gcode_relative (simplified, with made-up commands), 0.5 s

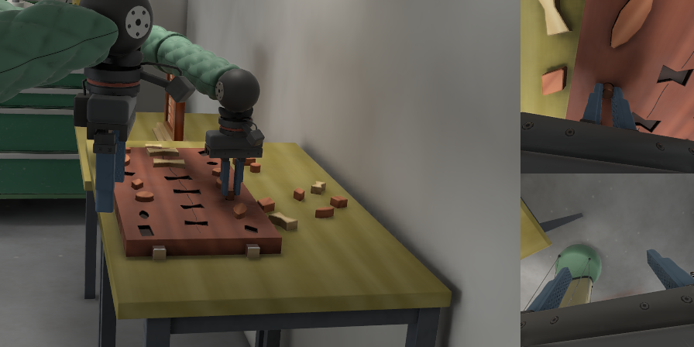R 493 -465 233, 0 0 -100, 0 -100 0, 110. L 666 218 22, 0 1 -100, -97 -26 0, 15. Base. Camera 605 -1499 568, 7 96 -28, 100 -5 8

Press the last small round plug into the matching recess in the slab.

T1 G91 G1 X-0.7 Y-0.2 Z0.3
T2 G91 G1 X-0.7 Y-0.2 Z-21.7 A0.0 B0.0 C0.0 S0.0
